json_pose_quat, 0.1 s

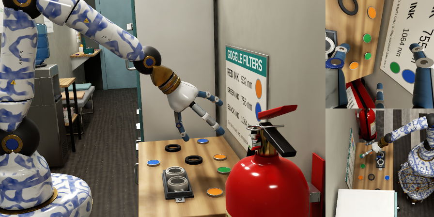R 566 -50 172, 65 -5 -76, 63 -53 57, 142, tips 0 -82 147, 71 41 147, -71 41 147. Camera 136 -942 461, 31 92 -24, 94 -33 -5
{"arm": {"position": [0.566, -0.050, 0.172], "rotation": [0.190, 0.824, 0.448, 0.289], "gripper": 0.142, "thumb": [0.000, -0.082, 0.147], "index": [0.071, 0.041, 0.147], "middle": [-0.071, 0.041, 0.147]}}

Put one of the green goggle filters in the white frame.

{"arm": {"position": [0.570, -0.034, 0.151], "rotation": [0.211, 0.777, 0.527, 0.272]}}
